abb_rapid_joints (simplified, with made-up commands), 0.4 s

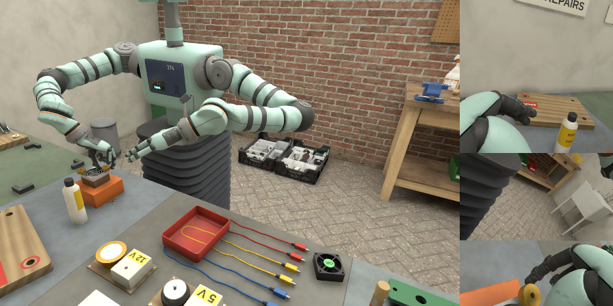R joints 80 30 -73 81 136 -80 -43, 430 30 101, 0 -1 -100, -56 83 -1, 14, tips 13 22 104, 20 60 106, 6 38 53. L joints 11 74 -5 124 103 -45 63, 435 227 219, 0 -82 -58, -100 0 0, 81, tips 13 10 103, 18 -89 104, 3 -89 105. Torso joints 284. Base. Camera 889 740 544, -78 -44 -45, -50 86 3
T_ROB_R: MoveAbsJ [79.7,30.3,-72.9,80.9,136.2,-80.4,-43.3], v10, fine, tool0;
T_ROB_R: g_MoveTo 14.1;
T_ROB_R: Set_thumb [12.6,22.0,103.9];
T_ROB_R: Set_index [20.1,59.9,106.4];
T_ROB_R: Set_middle [5.6,37.6,52.9];
T_ROB_L: MoveAbsJ [11.1,73.9,-4.6,123.8,102.6,-44.7,63.2], v10, fine, tool0;
T_ROB_L: g_MoveTo 80.6;
T_ROB_L: Set_thumb [12.7,10.3,103.3];
T_ROB_L: Set_index [17.8,-89.0,104.3];
T_ROB_L: Set_middle [3.4,-89.5,105.3];
Set_torso [283.6];
Set_base [0.0,0.0,0.0];

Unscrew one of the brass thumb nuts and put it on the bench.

T_ROB_R: MoveAbsJ [84.4,41.0,-84.0,104.2,91.4,-47.7,21.4], v300, fine, tool0;
T_ROB_R: g_MoveTo 17.1;
T_ROB_R: Set_thumb [12.8,19.4,103.9];
T_ROB_R: Set_index [18.3,60.9,106.2];
T_ROB_R: Set_middle [5.6,36.6,54.9];
T_ROB_L: MoveAbsJ [11.1,73.9,-4.5,123.6,102.9,-44.8,63.0], v10, fine, tool0;
Set_base [0.0,0.1,0.0];
